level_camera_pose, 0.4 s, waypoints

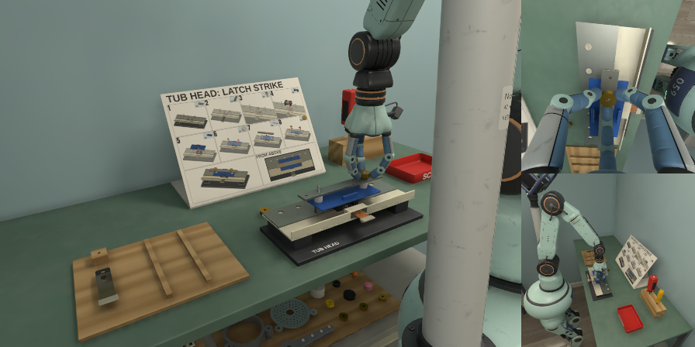R 216 309 727, 0 100 0, 5 0 -100, 23, tips 0 -20 147, 17 11 147, -18 8 147. Base. Camera 422, -2 39 92, 100 4 0
R554577432500600500505500400023t500500500i500500500m500500500 B500500500

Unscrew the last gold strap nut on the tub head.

R554577432500600500507500400034t500495500i504501500m496504500
